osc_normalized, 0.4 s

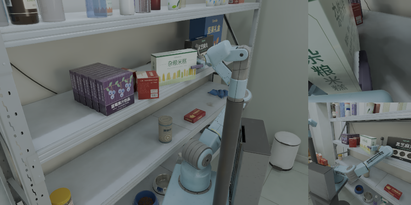R 208 -423 503, 74 68 -3, 68 -74 2, 72. Base. Camera -17 860 869, 28 -86 -43, -95 -31 -2

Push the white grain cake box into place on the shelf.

[-0.079, -0.188, -0.140, -0.190, 0.169, -0.360, -1.00, 0.000, 0.000, 0.000]
